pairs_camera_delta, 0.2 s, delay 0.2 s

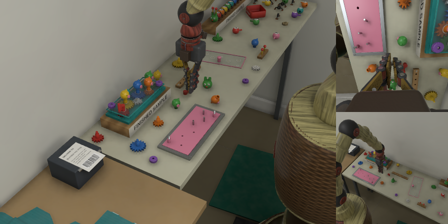R 80 -93 1482, 3 78 63, -86 -30 42, 5. Base. Camera 931, -2 -78 -62

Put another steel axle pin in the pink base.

position x=-1 y=+65 z=-82 rotation rx=-0.6 ry=+0.0 rz=+0.1 grip=-5 | base forward=+0 left=+0 turn_left=+0.0
